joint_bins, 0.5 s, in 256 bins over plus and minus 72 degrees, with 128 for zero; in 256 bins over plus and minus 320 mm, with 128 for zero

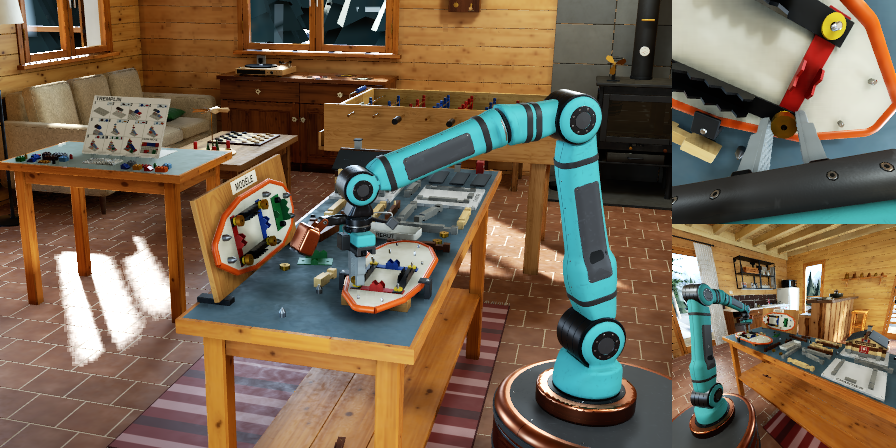R joints -9 7 103 0 71 -6, 702 97 62, 0 0 -100, -26 97 0, 27. Base. Camera 965 1904 735, -11 -95 -28, -99 12 0

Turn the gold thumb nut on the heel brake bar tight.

128 128 128 128 128 174 0 128 128 128
